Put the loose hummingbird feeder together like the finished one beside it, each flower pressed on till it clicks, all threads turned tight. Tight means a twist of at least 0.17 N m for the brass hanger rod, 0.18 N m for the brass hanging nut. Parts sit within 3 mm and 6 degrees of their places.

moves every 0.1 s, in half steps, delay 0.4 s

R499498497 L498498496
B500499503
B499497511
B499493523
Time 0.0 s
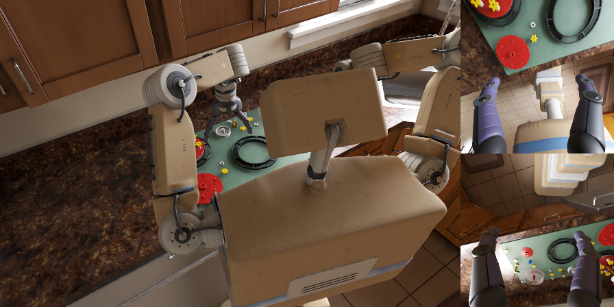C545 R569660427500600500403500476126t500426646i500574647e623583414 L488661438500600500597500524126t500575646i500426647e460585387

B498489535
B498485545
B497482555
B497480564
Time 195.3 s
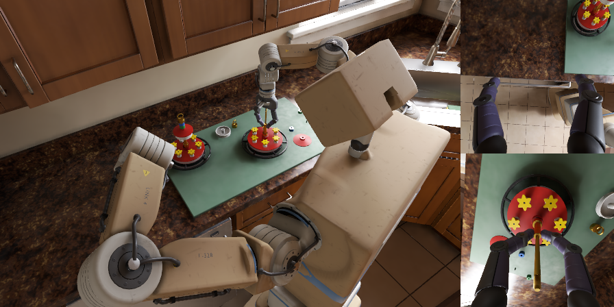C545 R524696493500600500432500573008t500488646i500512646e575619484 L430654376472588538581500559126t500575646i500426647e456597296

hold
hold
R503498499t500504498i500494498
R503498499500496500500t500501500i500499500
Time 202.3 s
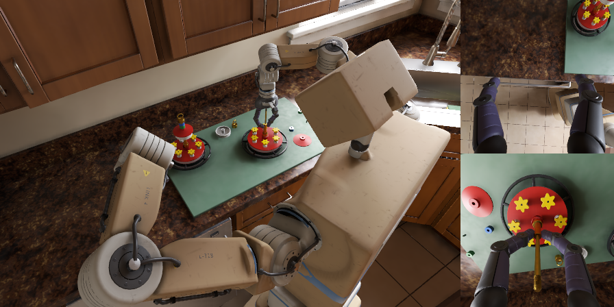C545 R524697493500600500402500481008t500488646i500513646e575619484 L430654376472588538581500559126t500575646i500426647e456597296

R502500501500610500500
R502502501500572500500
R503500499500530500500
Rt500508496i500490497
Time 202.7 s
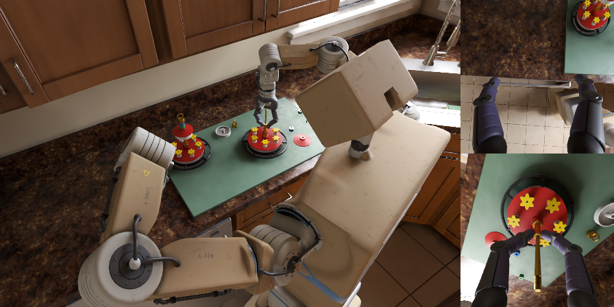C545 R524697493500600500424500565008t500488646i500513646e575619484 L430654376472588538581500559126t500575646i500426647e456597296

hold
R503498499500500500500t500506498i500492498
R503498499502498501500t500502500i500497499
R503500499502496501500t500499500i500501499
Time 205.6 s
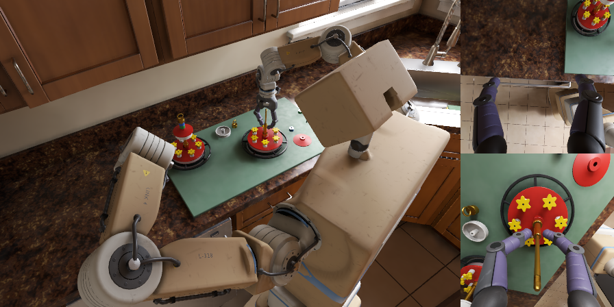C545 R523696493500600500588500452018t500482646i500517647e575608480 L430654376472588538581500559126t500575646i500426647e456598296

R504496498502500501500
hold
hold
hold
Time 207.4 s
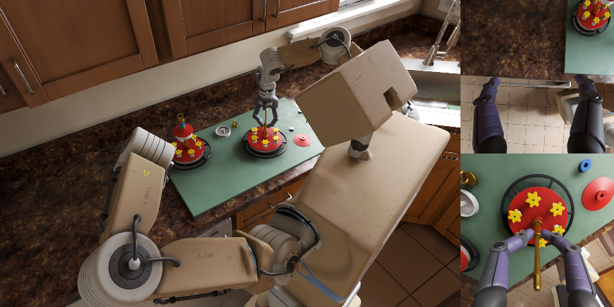C545 R524697493499600500593501462008t500488646i500512646e575610481 L430654376472588538581500559126t500575646i500426647e456597296

R503500499500608500500
R503500499499610502500
R503502499499606502500
R503502499500608500500
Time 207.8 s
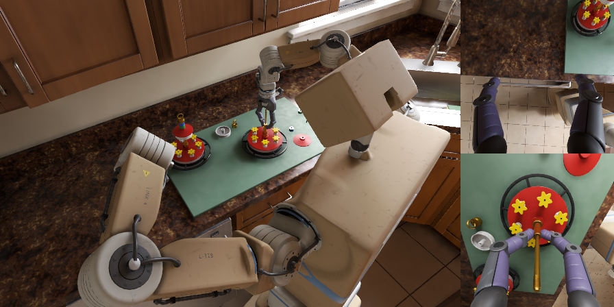C545 R524697493500600500547501412008t500488645i500512646e575614482 L430654376472588538581500559126t500575646i500426647e456597296

R503500499500608500500
R503500499500608500500
R503500499500606500500
R503502499500610500500
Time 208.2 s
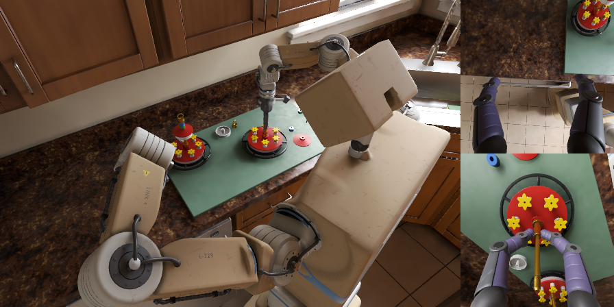C545 R524697493499600500482500402008t500488645i500512646e575617484 L430654376472588538581500559126t500575646i500426647e456597296

R503500499502610501500
R503500499501608503500
R503500499499608502500
R504500500499606502500
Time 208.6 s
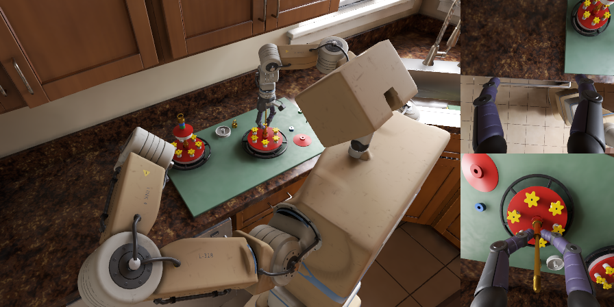C545 R524697493500600500414500448008t500488646i500512646e575619484 L430654376472588538581500559126t500575646i500426647e456597296

R503500499500606500500
R503500499500608500500
R503500499500610500500
R504500500500584500500
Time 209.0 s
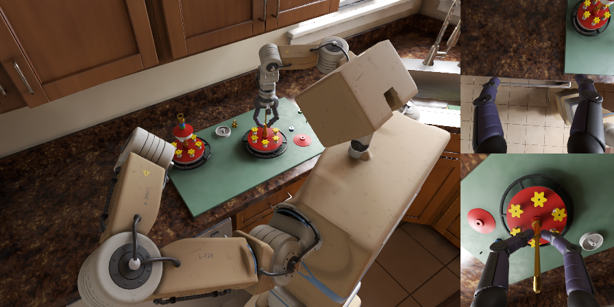C545 R524697493500600500402500522008t500488646i500512646e575619484 L430654376472588538581500559126t500575646i500426647e456597296

R504500500500546500500
hold
hold
hold
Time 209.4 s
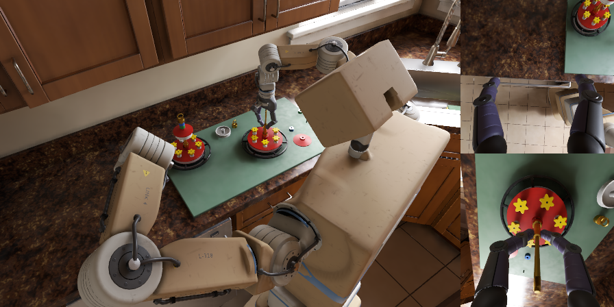C545 R523697493500600500436500577008t500487646i500512646e575619484 L430654376472588538581500559126t500575646i500426647e456597296

Rt500504498i500494498
R504500500502496501500t500499500i500499500e499492497
R504500500502490501500t500498500i500502500e500486496
R505500499500478500500t500496500i500504500
R504500498500444500500t500491500i500510500e496468486
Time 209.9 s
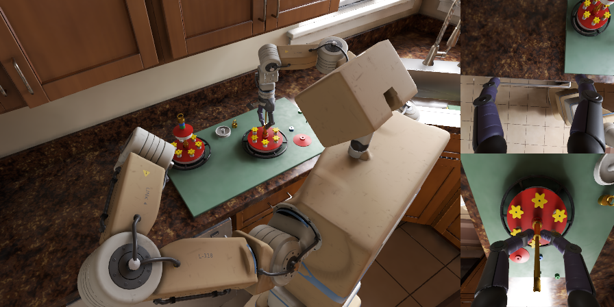C545 R523697493500600500453500588008t500487646i500512646e575619484 L430654376472588538581500559126t500575646i500426647e456597296

R503498499500406500500i500511500e495458481
R504496500500388500500i500507500
R504498498498382499500
R503498499498384499500
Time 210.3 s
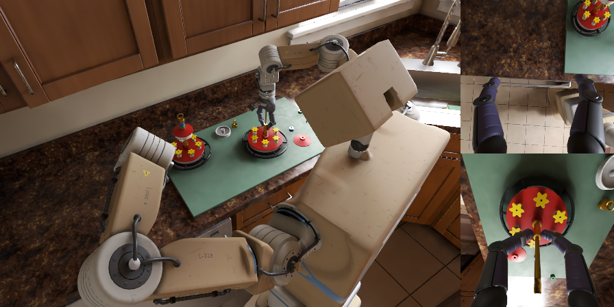C545 R523698493500600501437499578017t500483646i500516646e575615483 L430654376472588538581500559126t500575646i500426647e456597296

R504498500502384501500
R505498499513382505500e514488504
R506498497524382510500e538494518
R506498497527384518500
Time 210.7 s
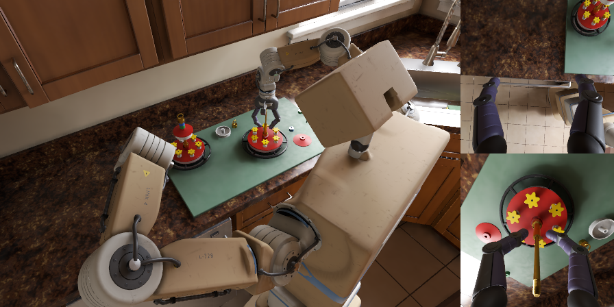C545 R523698493500600500400500509029t500477646i500523646e575610480 L430654376472588538581500559126t500575646i500426647e456598296

R508498498525382521500
R510498499517386526500
R509502501513392529500e595534539
R508520502507428520500e564550533
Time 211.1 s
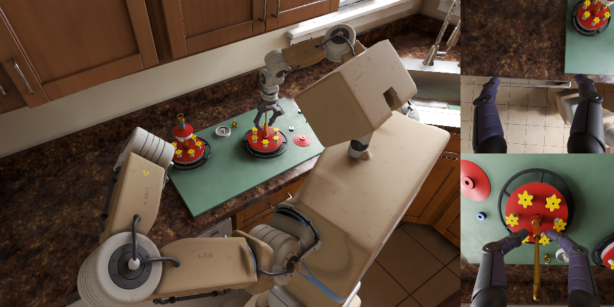C545 R524698493492599509420499440029t500477646i500523646e579608482 L430654376472588538581500559126t500575646i500426647e456597296

R505536503e523546520
R500542500e494534510
R499536497e490524506
R502522497
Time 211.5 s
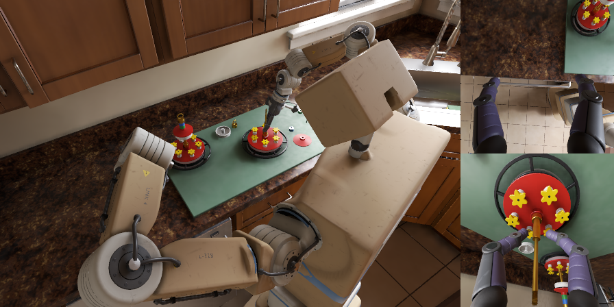C545 R524698493467594506484500401029t500477646i500523646e596610489 L430654376472588538581500559126t500575646i500426647e456597296

hold
hold
hold
hold
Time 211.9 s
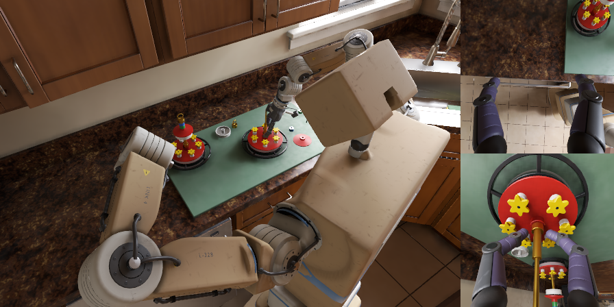C545 R524706493466594504489500401029t500477646i500523646e598617491 L430654376472588538581500559126t500575646i500426647e456597296

hold
R501498498
R499498497
hold
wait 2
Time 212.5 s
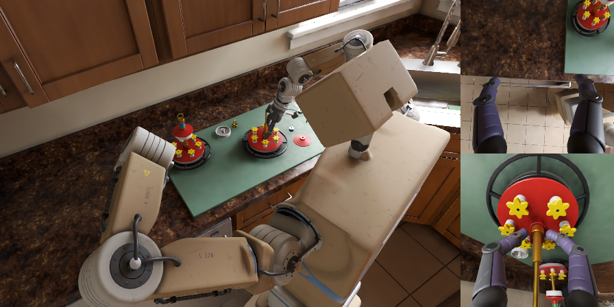C545 R524707493466594504489500401029t500477646i500523646e598618492 L430654376472588538581500559126t500575646i500426647e456598296

Rt500504500i500496500
R505498499
Rt500504500
Rt500504500i500496500
R503498499500502500500t500504500i500496500
Rt500499500
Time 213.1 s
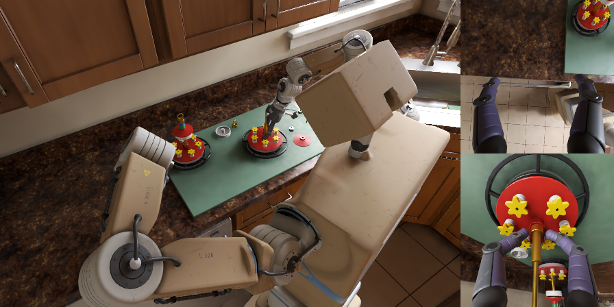C545 R524707493466594504489500401026t500478646i500521646e598618492 L430654376472588538581500559126t500575646i500426647e456598296

Rt500501500i500499500
R501498498500502500500t500507498i500491497
R501500498500506500500t500514495i500483493
R501500498500510500500t500517493i500477490
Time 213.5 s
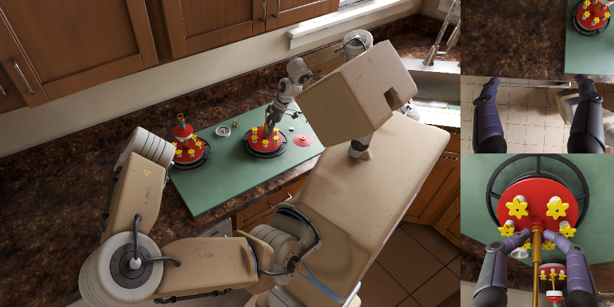C545 R524707493466594504488500401019t500482646i500518646e598618492 L430654376472588538581500559126t500575646i500426647e456598296

R501500498500516500500i500478490
R502500497502522501500t500516493i500478490
R502500497502530501500
R502500497500534500500
R502500497499528502500
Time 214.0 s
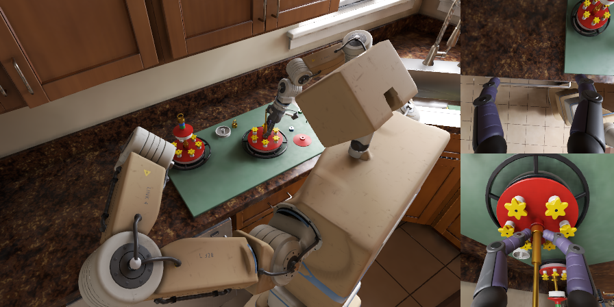C545 R524707493466594505485500401016t500483646i500516646e598618492 L430654376472588538581500559126t500575646i500426647e456598296

R502500497500520500500
R501500498500514500500
R501498498500514500500
R503498499499514502500
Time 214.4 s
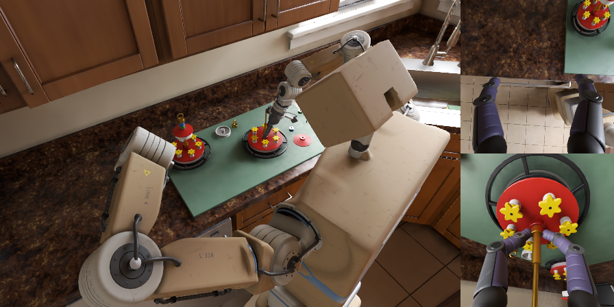C545 R524707493468594512466501406016t500483646i500515645e595618491 L430654376472588538581500559126t500575646i500426647e456598296

R501498498500516500500
R501498498500524500500
R501498498500532500500e473492491
R502498497500538500500
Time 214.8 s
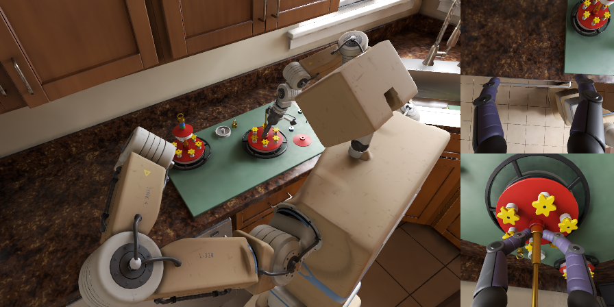C545 R524707493469594517454501411015t500483646i500515645e593618491 L430654376472588538581500559126t500575646i500426647e456598296

R502498497500540500500
R499498497500540500500
R501498498500540500500
R501498498500540500500t500516493i500480492
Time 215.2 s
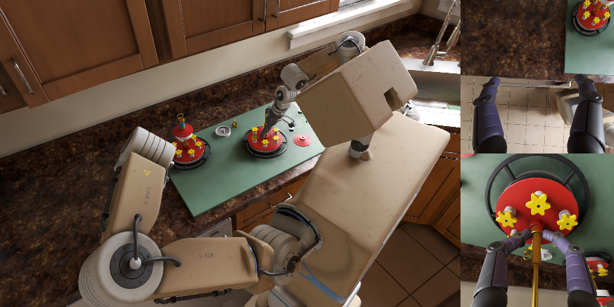C545 R524707493473594521439500421015t500484646i500515645e589617489 L430654376472588538581500559126t500575646i500426647e456597296

R503498499500488500500
hold
hold
hold
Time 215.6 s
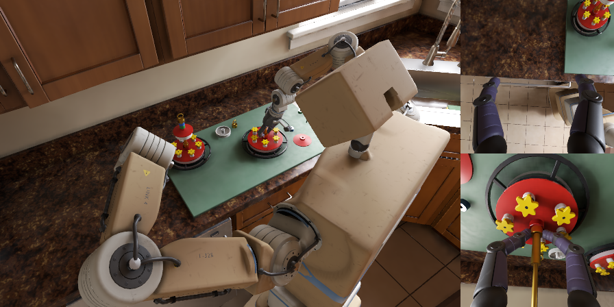C545 R524708492479594527421500438014t500484646i500515645e584617487 L430654376472588538581500559126t500575646i500426647e456597296

hold
R503500499500502500500t500519492i500476489
R502500501t500526487i500467482
R500500500500506500500t500527486i500466481
